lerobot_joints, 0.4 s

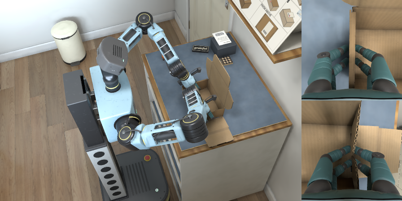R joints 115 25 -122 114 -101 67 -4, 475 -93 33, 38 -12 -92, 3 -99 14, 0, tips 19 -7 128, 19 6 126, -19 8 127, -19 -5 126. L joints 109 38 -115 121 -111 69 -1, 474 112 39, 43 1 -90, 3 -100 0, 9, tips 19 12 131, 19 -13 129, -19 -13 130, -19 12 131. Torso joints 622. Base. Camera 70 -973 1422, 9 61 -78, 96 -26 -10
{"right_j1.pos": 115.2, "right_j2.pos": 25.3, "right_j3.pos": -122.1, "right_j4.pos": 113.7, "right_j5.pos": -100.9, "right_j6.pos": 67.5, "right_j7.pos": -4.0, "right_grip.pos": 0, "right_thumb_x.pos": 19.0, "right_thumb_y.pos": -7.5, "right_thumb_z.pos": 128.1, "right_index_x.pos": 18.6, "right_index_y.pos": 5.5, "right_index_z.pos": 126.3, "right_middle_x.pos": -18.6, "right_middle_y.pos": 8.0, "right_middle_z.pos": 127.5, "right_ring_x.pos": -18.6, "right_ring_y.pos": -4.7, "right_ring_z.pos": 125.8, "left_j1.pos": 108.6, "left_j2.pos": 38.2, "left_j3.pos": -115.3, "left_j4.pos": 120.8, "left_j5.pos": -111.3, "left_j6.pos": 68.9, "left_j7.pos": -0.5, "left_grip.pos": 8, "left_thumb_x.pos": 18.6, "left_thumb_y.pos": 12.4, "left_thumb_z.pos": 131.0, "left_index_x.pos": 18.6, "left_index_y.pos": -12.5, "left_index_z.pos": 129.4, "left_middle_x.pos": -18.6, "left_middle_y.pos": -12.6, "left_middle_z.pos": 129.7, "left_ring_x.pos": -18.6, "left_ring_y.pos": 12.5, "left_ring_z.pos": 130.9, "t1.pos": 622.2, "forward.pos": 0.0, "left.pos": 0.0, "turn_left.pos": 0.0}

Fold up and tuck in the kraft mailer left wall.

{"right_j1.pos": 114.0, "right_j2.pos": 24.9, "right_j3.pos": -123.0, "right_j4.pos": 112.9, "right_j5.pos": -101.7, "right_j6.pos": 66.7, "right_j7.pos": -3.9, "right_grip.pos": 0, "right_thumb_x.pos": 18.7, "right_thumb_y.pos": 7.0, "right_thumb_z.pos": 119.9, "right_index_x.pos": 18.6, "right_index_y.pos": -14.5, "right_index_z.pos": 114.4, "right_middle_x.pos": -18.6, "right_middle_y.pos": -15.6, "right_middle_z.pos": 113.8, "right_ring_x.pos": -18.6, "right_ring_y.pos": 14.4, "right_ring_z.pos": 114.5, "left_j1.pos": 108.3, "left_j2.pos": 37.8, "left_j3.pos": -116.6, "left_j4.pos": 121.5, "left_j5.pos": -118.4, "left_j6.pos": 68.6, "left_j7.pos": 3.2, "left_grip.pos": 6, "left_thumb_x.pos": 18.6, "left_thumb_y.pos": 11.4, "left_thumb_z.pos": 130.6, "left_index_x.pos": 18.6, "left_index_y.pos": -11.0, "left_index_z.pos": 129.4, "left_middle_x.pos": -18.6, "left_middle_y.pos": -11.1, "left_middle_z.pos": 129.7, "left_ring_x.pos": -18.6, "left_ring_y.pos": 11.4, "left_ring_z.pos": 130.4, "t1.pos": 621.2, "forward.pos": 0.0, "left.pos": -0.1, "turn_left.pos": 0.0}
